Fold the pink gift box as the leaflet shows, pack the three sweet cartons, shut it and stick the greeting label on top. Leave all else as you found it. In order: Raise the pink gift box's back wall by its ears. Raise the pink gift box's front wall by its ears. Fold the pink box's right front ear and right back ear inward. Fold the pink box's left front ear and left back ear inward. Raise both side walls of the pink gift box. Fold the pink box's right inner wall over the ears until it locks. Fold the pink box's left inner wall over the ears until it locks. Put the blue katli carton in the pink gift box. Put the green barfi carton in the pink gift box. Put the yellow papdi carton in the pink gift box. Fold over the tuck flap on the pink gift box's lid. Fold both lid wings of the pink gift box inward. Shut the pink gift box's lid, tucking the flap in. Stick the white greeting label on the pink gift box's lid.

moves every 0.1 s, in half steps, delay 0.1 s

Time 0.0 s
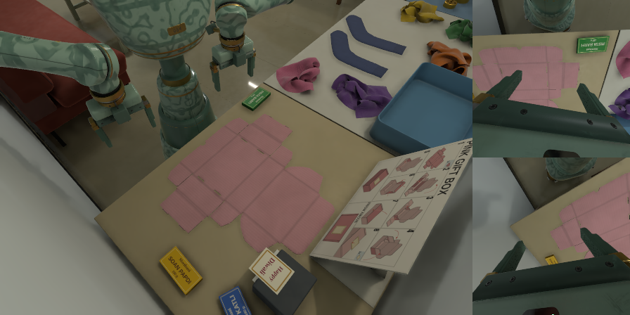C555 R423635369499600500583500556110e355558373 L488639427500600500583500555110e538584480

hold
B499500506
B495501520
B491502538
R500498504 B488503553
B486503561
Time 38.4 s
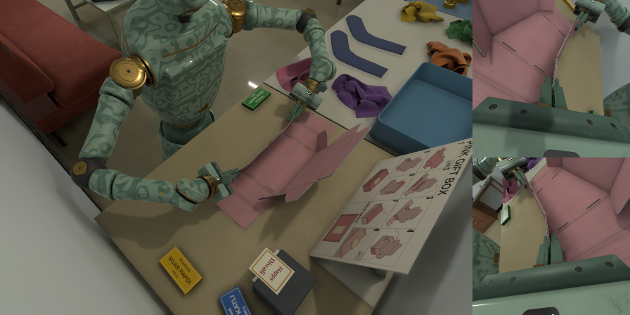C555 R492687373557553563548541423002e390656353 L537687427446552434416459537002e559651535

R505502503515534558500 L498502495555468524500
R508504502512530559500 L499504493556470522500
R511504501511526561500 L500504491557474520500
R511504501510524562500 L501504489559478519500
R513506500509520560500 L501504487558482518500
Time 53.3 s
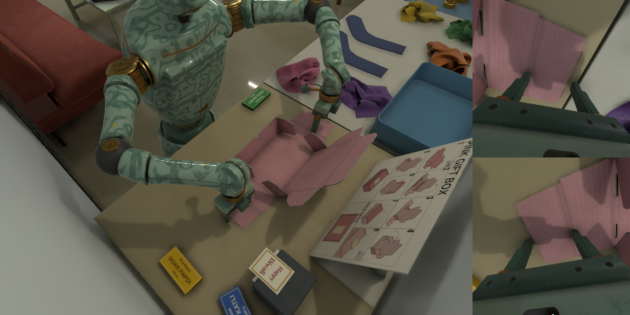C555 R491695343503600504572495569080e419632350 L567695431497600496557505582080e561624504

R514506509 L480506486
R513504510 L486506487498498504500
L491504491
R504496506501498498500 L494496495497500501500
R504486506500496500500 L492486494500502500500
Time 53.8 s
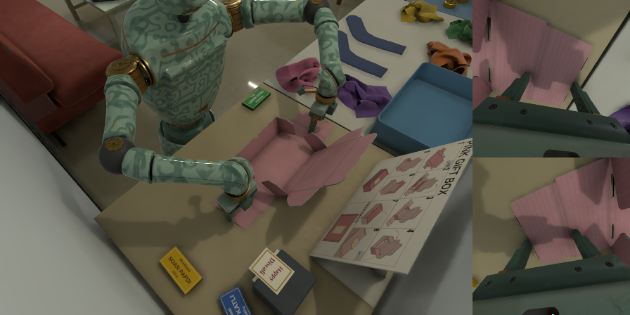C555 R493695343502600503572496570081e421632350 L564696430498600498556503583081e560624502

R505474509 L492474494
R506466511 L490468493
R510464516504502497500 L487462490496498505500
R514460518506502496500 L484460483493496506500
R520456523507504494500 L481456475490494506500
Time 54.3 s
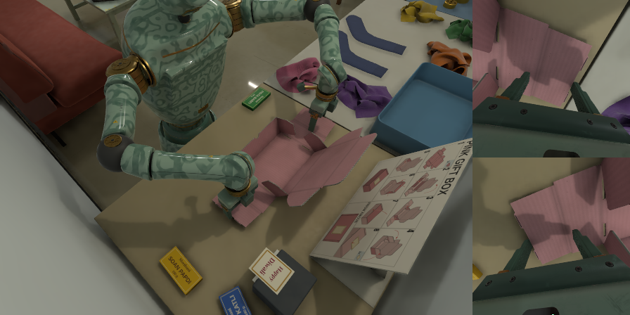C555 R494690344502600502571497571082e421628350 L563690429498600498557502582081e560621501

R527456528510506494500 L477454469490494506500
R532460535511506492500 L472460460491494509500
R533470533511506492500 L472470460491494509500
R509500504511508490500 L496500489489492510500
R483528470513508491500 L525530523487492509500
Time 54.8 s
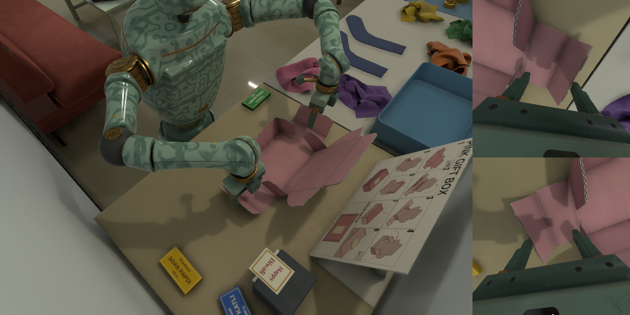C555 R500679350506600507573491568081e425624352 L558679422494600493552509585081e558617498

R472544456517510488500 L538544536485490513500
R478542458519512487500 L538544531483488516500
R475530459519514487500 L535530534483486518500
R468514460517512488500 L532514540484488515500
R474504475511508492500 L518502528
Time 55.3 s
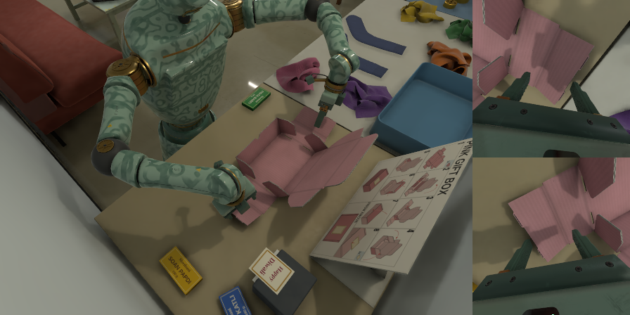C555 R494687341515597520577476558080e416632349 L566687429483597480542525587080e562626512

L506500511496498503500
hold
R499498502500500500475 L500500500500500500475
hold
hold
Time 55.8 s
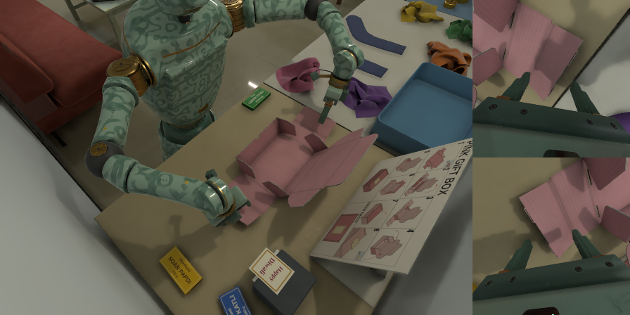C555 R491688338520595524578470554068e412634349 L569688433480595476539530587068e563628517

R500500500 L499500502
hold
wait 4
L498496504
hold
hold
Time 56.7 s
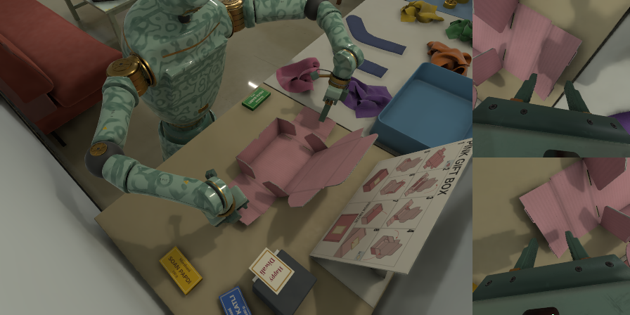C555 R491688338520595524578470554055e412634349 L569688433481595476539530587055e563628517

hold
R505514503 L499514493499498502500
R512526508503502499500 L497524483498496504500
R522510519506504496500 L487508472497496505500
R529478533509504495500 L475478464495496506500e498490481
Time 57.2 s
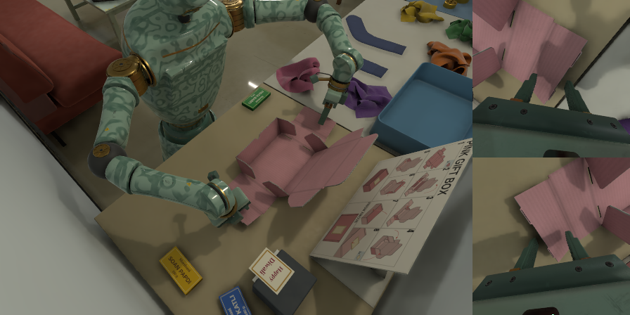C555 R493691338520595525579469553055e413635349 L568691431479595475537531588055e563630516

R530448539509504495500 L467450462493494506500
R533436542508506497496 L465436461492494507495
R539432549507502494500 L460432454493500506500
R544432563504492491494 L450432447492508503490
R543440573498478490500 L437440442491522496500
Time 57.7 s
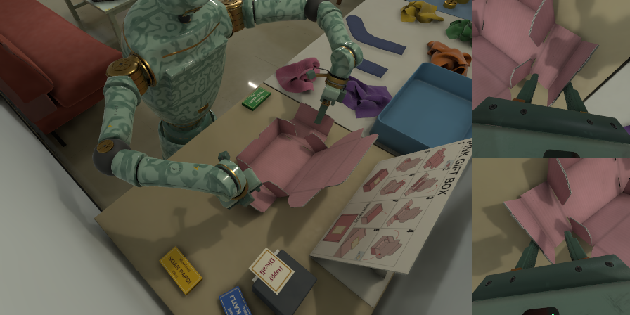C555 R502677349525592531579462549047e418632349 L560677420475592470533538586046e562625510

R543452582493468488496 L429452440489532490497
R552472595489462486500 L416472429488538488500
R552488591491466487500 L420488431490534489500
R515490525497490496500 L478490481497508496500
R468488445506520505500 L547486542503480508500
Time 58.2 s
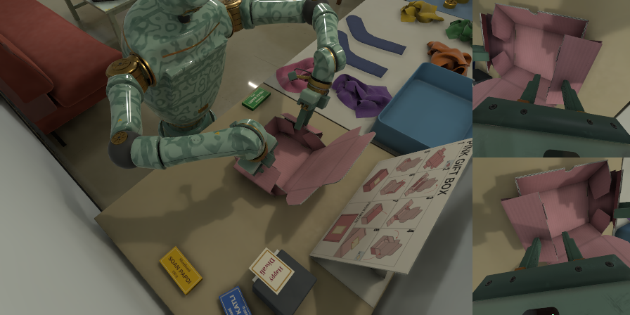C555 R514669370525592531558460571043e428628352 L541668404474592469558540571042e558620495

R447496406513538510500 L581494571507462514500
R450516410515540511505 L579516568508460517505
R454544419514534509500 L573546561506468516500
R456554429511522505504 L563556558503480512507
R458506443503508504500 L548506553504492502500
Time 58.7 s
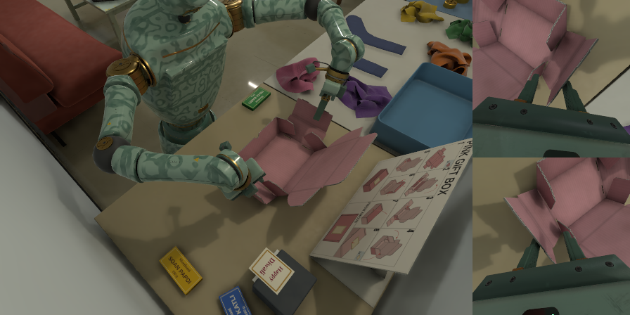C555 R502673349527590533579459546052e419630350 L560673420472590466531541586051e561623509

R464448459494500504500 L532448544504500495500
R476442480 L514442527
R486476491 L504476511504498497500
R483512479498502495500 L493496497509478495500e496480498
R470526460494508489500 L484494492515456492510
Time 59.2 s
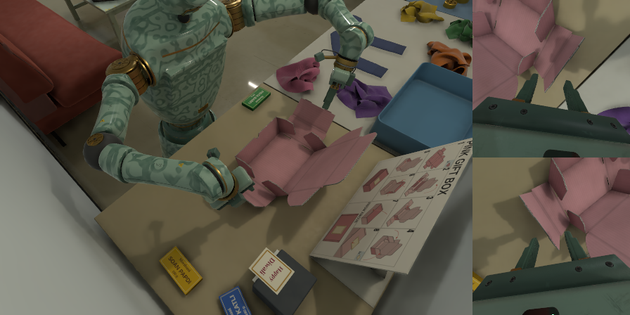C555 R496667342526591531580461546052e415627349 L566667427475591468528538588051e562621515

R459528452492510483500 L475488493516444490500
R460526454493510486500 L475490493518442491513
R476518471495506491500 L476496489519442493500
L474498481518444495510
L470502470518442500500
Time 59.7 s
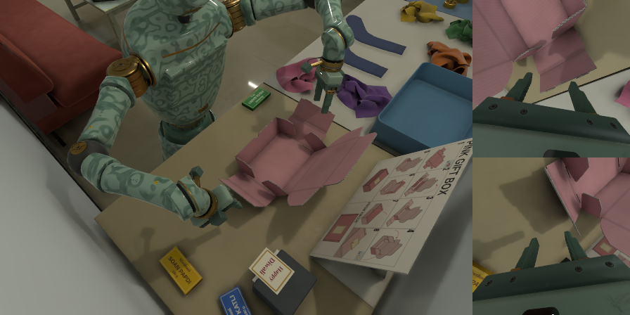C555 R488674332538589525578455543052e402632348 L560665424497597477484523596082e560614511

L466504460515442505509
L462508453515444509500
L461510451515442509509
L461510451515442509500
L464510454514446509509
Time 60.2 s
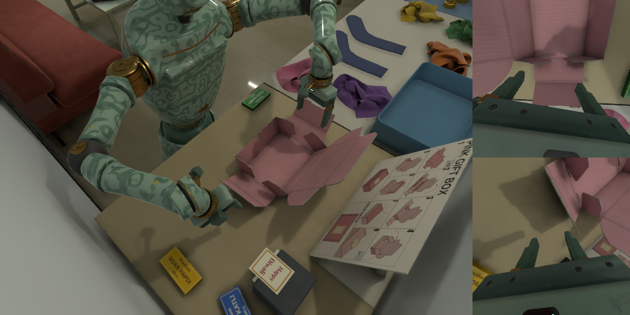C555 R488674332538589525578455543052e402632348 L551667413500600491437507577100e555611493

L476506471509466504500
L489502490504488502500
R499498502
hold
hold
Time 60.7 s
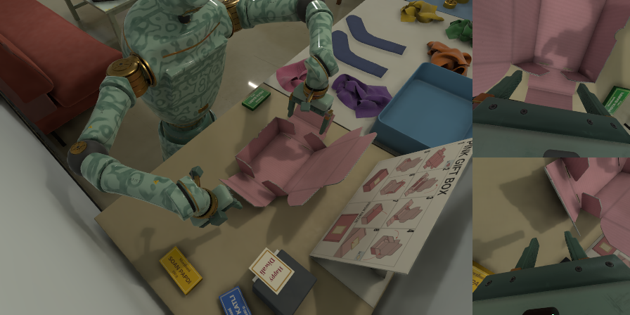C555 R488674332538589525578455543052e402632348 L547669408498600497423500563109e550611483

hold
R494506499 L500514504502498501500
R492512498 L499532506
R494516499 L500538504503498504500
R500516504 L499530502504500506500
R503514508 L494516504501500503500
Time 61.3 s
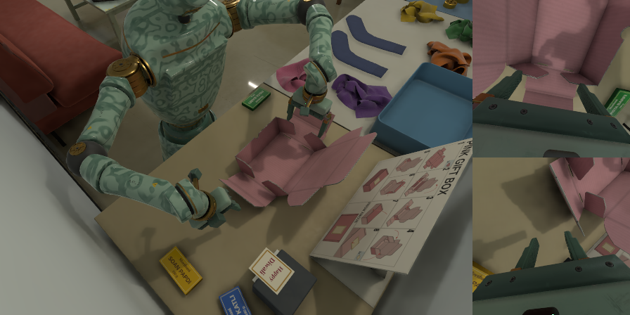C555 R487676331538589525578455543052e401633348 L547674409497600498422499563109e551614483

R505512509 L487506509498500499500
R506512510 L485506513497500496500
R506512510 L489508510497500496493
R506512510 L494512504
R507510508 L498516499499500497470
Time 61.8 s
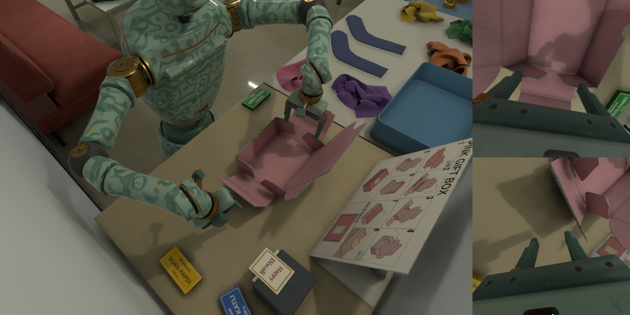C555 R489680333538589525578455543052e402635348 L545676411498600497422500563109e553615485

R507510508 L499520497498500495500
R507512508 L497526496496500494460
R506512510 L496530498494500493460
R507510508 L499524497494500493490
hold
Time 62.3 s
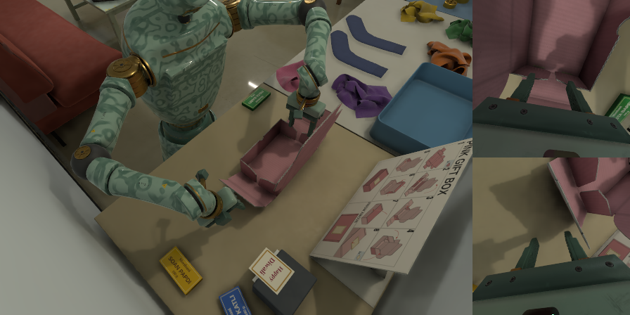C555 R490683336538589525578455543052e402636348 L544678410501600495422504563062e553616485

R502502501
L499518502
L499518502500500500490
hold
hold
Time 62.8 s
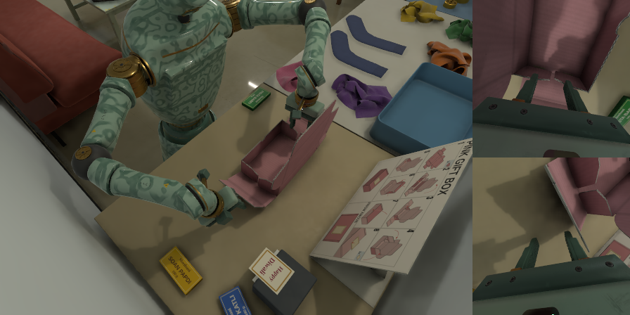C555 R491684336538589525578455543052e403637348 L544679410502600494422505562051e553617485

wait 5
R503500499
hold
hold
hold
R517494519500498496500
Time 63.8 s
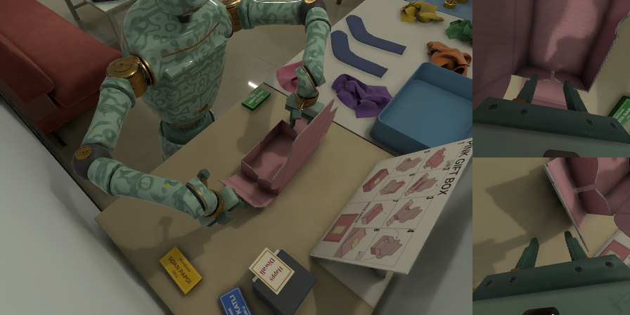C555 R491684336538589525578455543052e403637348 L544679410502600494422505562050e553617485

R534484540497496492500
R543476554492490489500
R543472558487484485500e506490501
R544472563480480477500
R542478566474480475500
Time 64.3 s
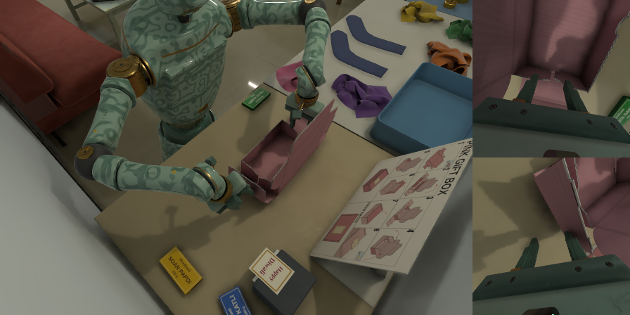C555 R499679346543587523572451550052e405636348 L544679410502600494422505562050e553617485

R544494565473486474500
R545504559474492476500
R541508553477500483500
R539510549477504492500
R531518541470506503500
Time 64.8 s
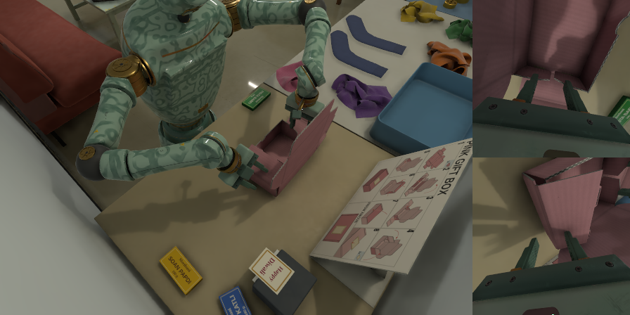C555 R510676361559580508556452568052e406637348 L544679410502600494422505563050e553617485

R525524532459506512500
R516532517449506520500
R505538503443504526494
R496534494456504523500
R491528487475502515483
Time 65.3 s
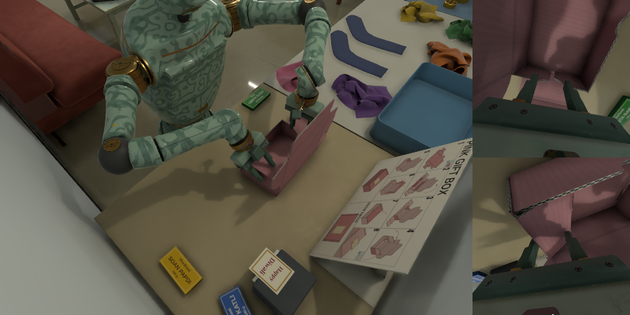C555 R515682368550582474562486577052e423631350 L544679410501600494422505563050e553617485

R488522483489500508500
R488522483496500505470
R491524487
R494526489500500500485
R495534491
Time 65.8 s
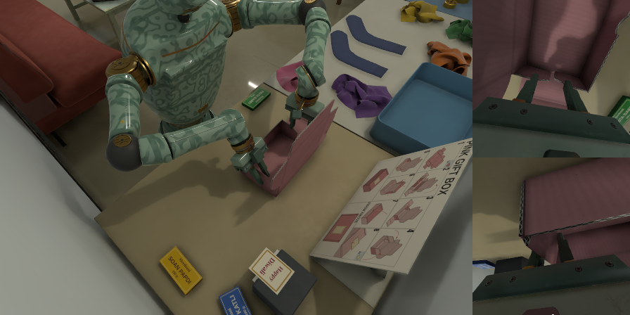C555 R513688365545582464563500578023e426630351 L544679410501600494422505562050e553617485

R497542492501502503495 L503514499499500497500
R498532495501502503500
R500526496501500503492
R500524496501500503492
R501522498500498500494
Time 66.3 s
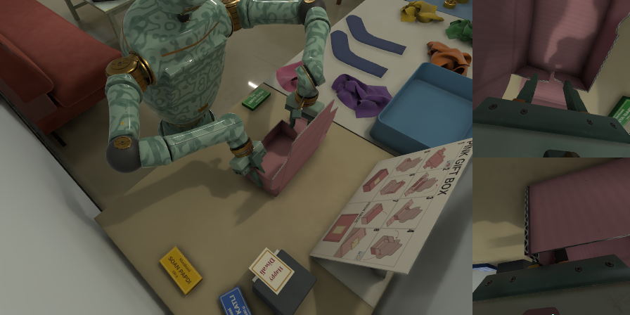C555 R512691364544582463564500577012e425632351 L544679410502600493422506562050e553617485

R501522498500498500495
R503522499500498500495
R503522499500498500495
hold
hold
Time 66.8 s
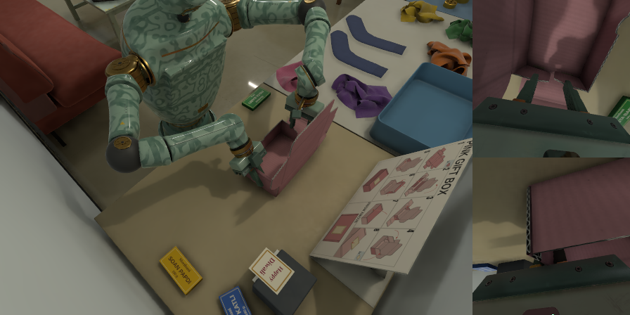C555 R512691364544582463564501577009e425632351 L544679410502600493422505562050e553617485

hold
hold
R503522499500498500508
R500526496494498504500
R497530492489500510508
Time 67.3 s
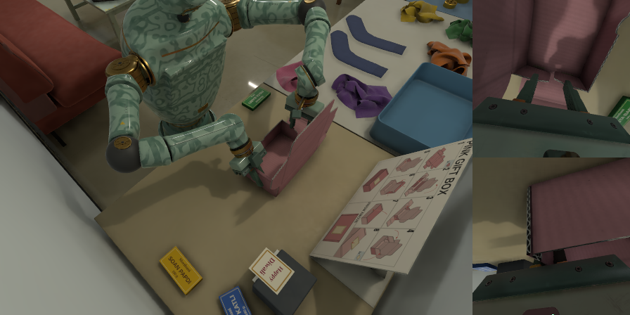C555 R512691364544582463563501577009e425632351 L544679410502600493422505562050e553617485

R497532492489500508500
R497532492493502506508
R496534494494502504508
hold
R499532493495502502508
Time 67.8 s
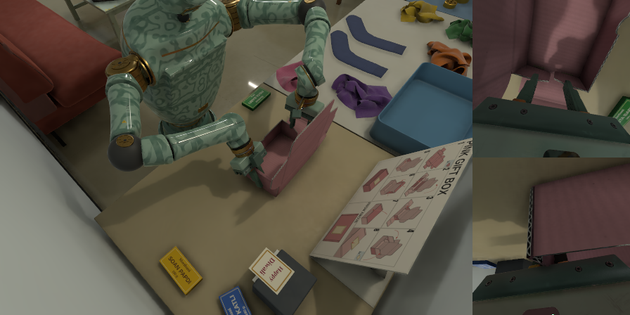C555 R512692364541582461562505578011e427631351 L544679410502600493422506562050e553617485

hold
hold
R499532493496504500509
R499534493
R499534493496504498500
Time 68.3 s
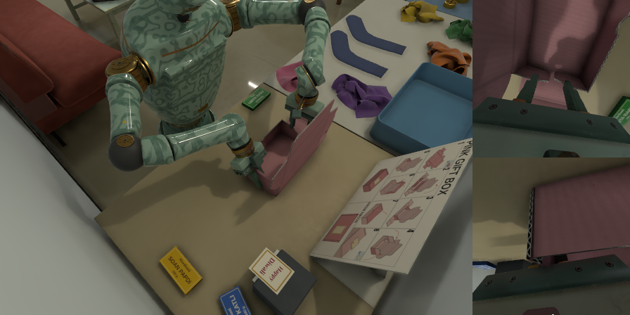C555 R511692364541583462562505578011e427631351 L544679410502600493422506562050e553617485

R501534494
R501534494495502497500
hold
hold
hold
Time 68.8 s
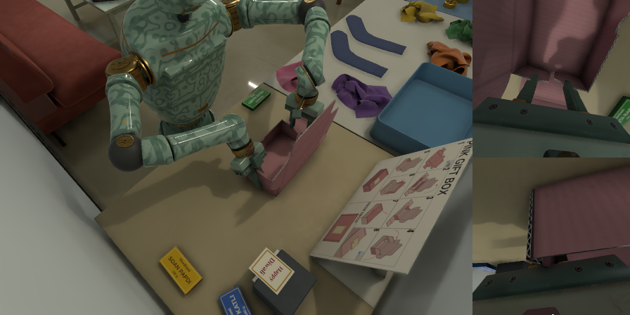C555 R511693364540584463562504578011e427632351 L544679410502600493422506562050e553617485

R501534494
R501536494
R503538495
hold
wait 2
R502532492491502496490
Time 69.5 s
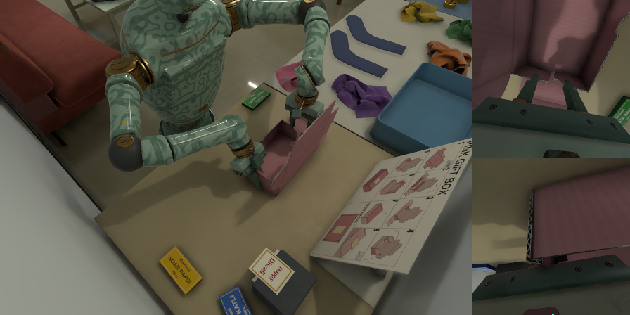C555 R511693364540584464562504578011e427632351 L544679410502600493422506562050e553617485

R502522492488502497500
R502514492487502499500
R502510492
R502506492
hold
hold
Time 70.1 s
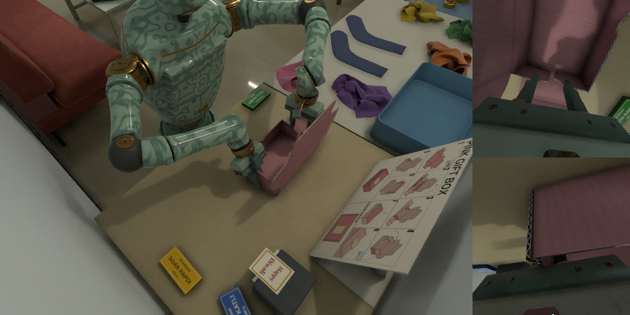C555 R511693364540584464563503578009e427632351 L544679410502600493422505562050e553617485

hold
R502508492487500500508
R503514493
R503522493487502499508
R503528493
R502530492
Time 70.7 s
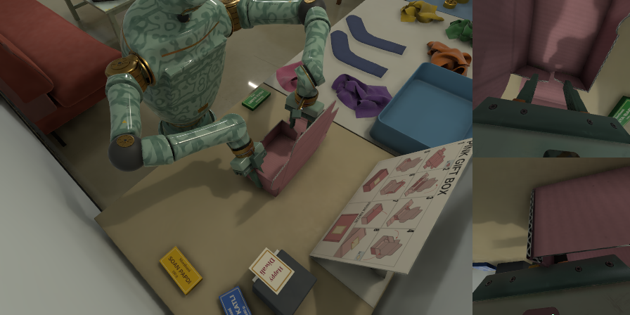C555 R511692364540584463562505578011e427631352 L544679410502600493422506562050e553617485

R502532492
R502534492
hold
hold
R503534495492502498509
R503536495493502497500
hold
R503538495494504495500
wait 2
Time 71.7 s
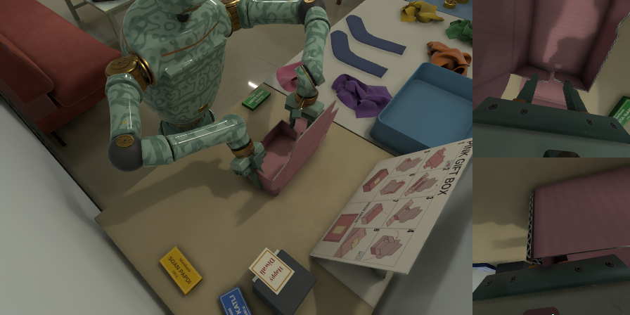C555 R511693364540584463562504578011e427632351 L544679410502600493422506562050e553617485

hold
hold
R504538495
hold
R504540495
hold
hold
R504540495491502496500
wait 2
R502538492487502499510
R501538489484502501504
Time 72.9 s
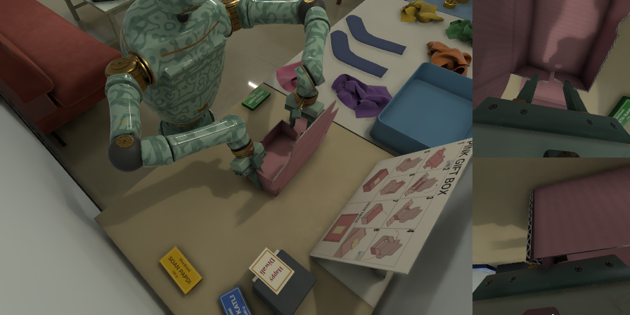C555 R511693364540584464562504578011e427632351 L544679410502600493422506562050e553617485

R501538489
hold
hold
hold
hold
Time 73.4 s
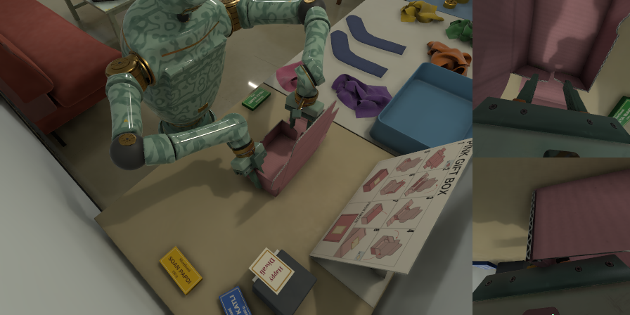C555 R511693364538584462562508578015e428631352 L544679410502600493422506562050e553617485

hold
hold
R502534492 L504472506502510505500
R502532492 L508436515500524509509
R502528492 L532436535490542502500
R502526492 L556466555481554493497
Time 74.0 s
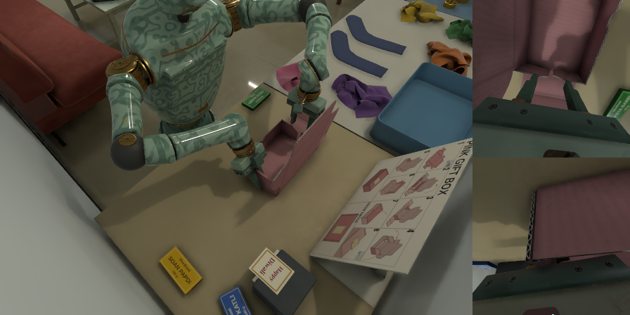C555 R511693364538584462562508578015e428631352 L544673412498600494427503568059e553614487

L567482565476560491500
R502526492 L565480564476560491497
L561490558476558491500
L561504553477558492500
L556526546477558492500
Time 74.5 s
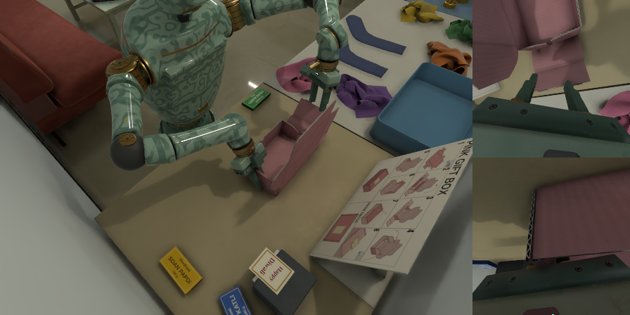C555 R511693364538584461562508578015e428630352 L560666427497596474470524592053e560615514

L554540541477558492500
L555550539476562491500
L547552531477558492500
L513562500487536494500
L476564462
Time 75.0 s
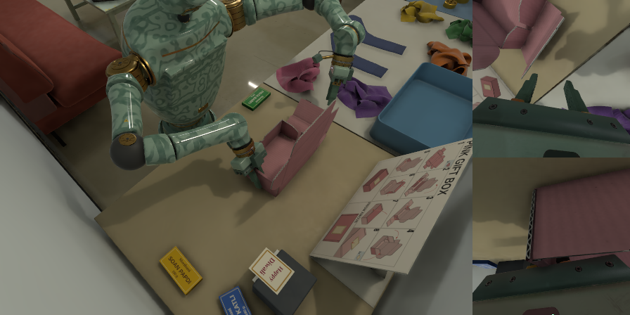C555 R511693364538584461562508578015e428630352 L573675438485589458522545587053e561626531

L456536444497502496500
L456498444494502495500
L457472446490508489500
L449468443488516483500e500478476
L448474442483520474500e500482476
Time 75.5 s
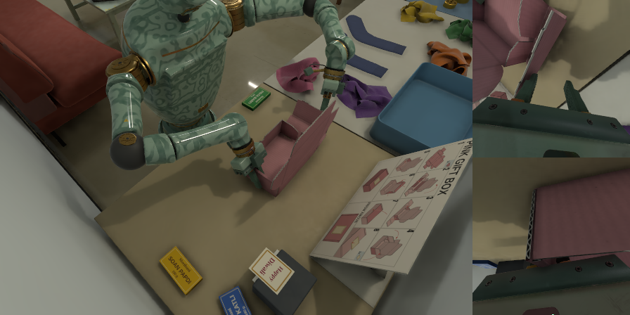C555 R511693364538584461562508578015e428630352 L564680427486588454531548582053e562629524

L445482443480522468500
L448496442480514466500
L454508443483504470500
L457512446490498475500
L465512453499494479500
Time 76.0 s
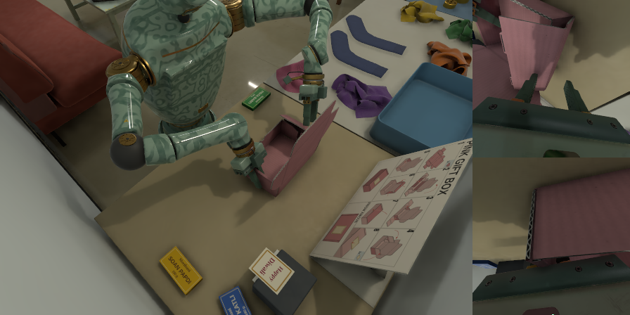C555 R511693364538584461562508578015e428631352 L551676413502581441554549569053e562626516

L471516462511492472500
L477524469521492461497
L487534481531494453500
L499540493539496450496
L508534502531498462500
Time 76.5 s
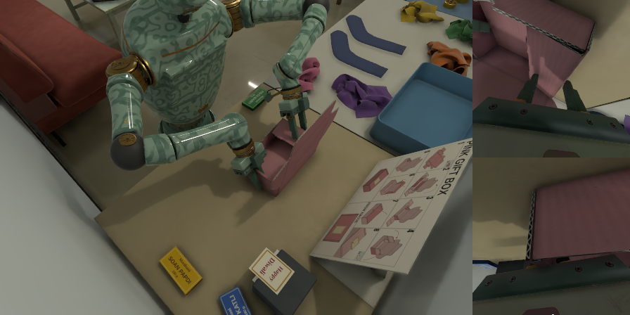C555 R511693364538584461562508578015e428631352 L544680405529582450562524575050e558618496

L513530506520498481488
L516524512
L513524510504500500490
L511526510503500499487
L511530510500498500491
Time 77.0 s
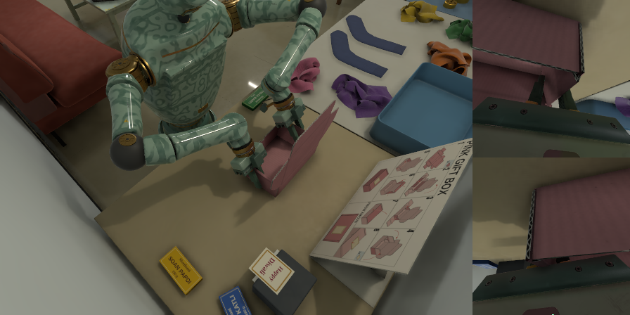C555 R511693364538584461562508578015e428631352 L546686407544582463563501577025e553615486

L510538507502498501500
L507542503
L505528503
L507520503503498499484
hold
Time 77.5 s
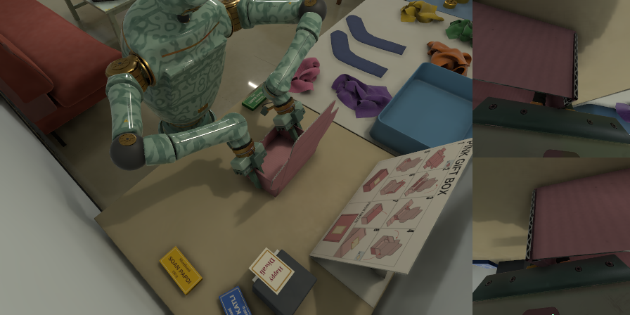C555 R511693364538584461562508578015e428631352 L546691408544582463563501577016e554617486

hold
hold
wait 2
L504520500502500496508
L507526503509500491500
L509528504512500488508
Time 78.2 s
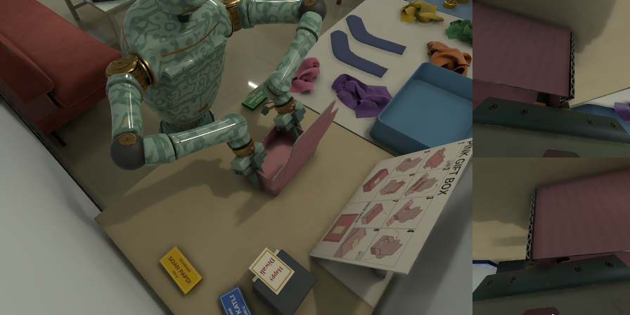C555 R511693364538584461562508578015e428631352 L547691408544582464563500578009e554617486

L509530504509498491508
L509530504505496494508
L509530504504496495508
L509530504
hold
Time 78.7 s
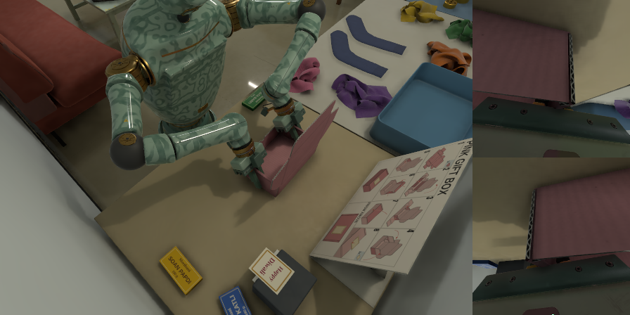C555 R511693364538584461562508578015e428631352 L547692409546582467564495577011e553617485

hold
L509530504
R503520495494502493500 L509526504501496494490
R504510497499502488500 L507518503497496496500
R503496499504502486506 L507508503497498496509
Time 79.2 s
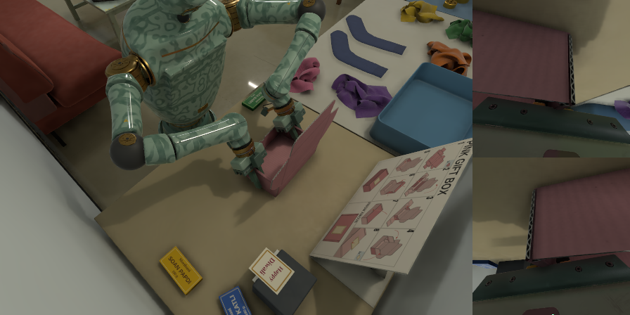C555 R511693364538584461562508578015e428631352 L547692409545583467564496577010e553617485

R501482503506500487500 L505500503497498496500
R494456508510500498507 L503488504495498497509
R488422516518498517500 L498476504496498500500
R475406515528504531510 L495462506502500505509
R462404506534516536500 L489446510511500514500
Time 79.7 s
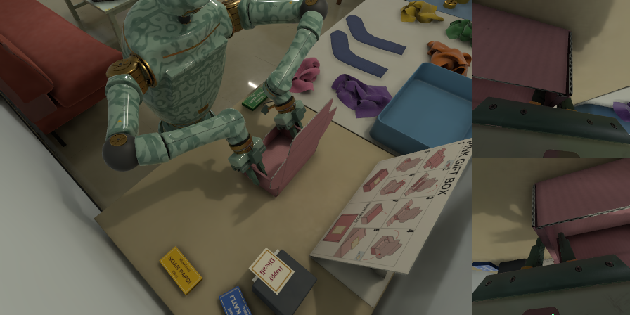C555 R510684365537588469563500578028e425627351 L547690409544583465563500578019e554616488

R447428486533538529509 L485434513518500522508
R435464460522564515500 L485428513524500529500
R428492442513580506507 L478432518525494532505
R427498439507584503500 L463444527519482531500
R429496440507580503506 L450464536510468525507
